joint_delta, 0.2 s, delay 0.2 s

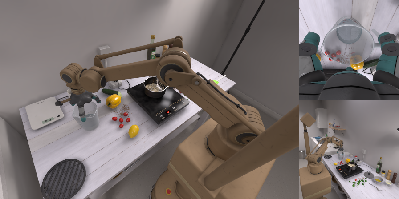R joints -35 60 114 0 90 63, 620 418 161, 0 0 -100, 89 -46 0, 131, tips 0 -76 120, 66 38 119, -66 38 119. Torso joints 198. Camera 56 505 755, 49 -49 -72, -63 -77 9

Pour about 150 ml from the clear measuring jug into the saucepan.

R500526530500500500497t500502500i498499500m502499500
